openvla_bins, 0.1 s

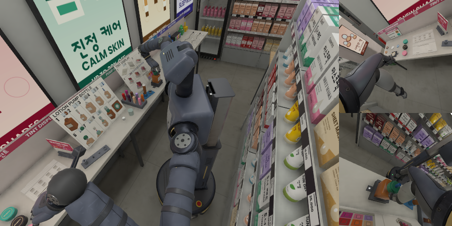R -123 -360 1433, 4 69 72, 82 39 -42, 34, tips 15 21 124, 24 70 125, 7 71 125, -10 42 56, -22 41 51. L -318 288 495, 3 69 72, 100 -7 3, 96, tips 15 12 123, 21 -106 124, 4 -106 125, -13 -107 122, -28 -104 102. Base. Camera 1731, -3 -69 -72

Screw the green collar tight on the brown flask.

128 128 128 129 141 140 52 128 128 128 128 128 128 128 128 128 128 128 128 128 128 128 128 128 128 128 128 128 255 128 128 128 128 128 128 128 128 128 128 128 128 128 128 128 128 128 128
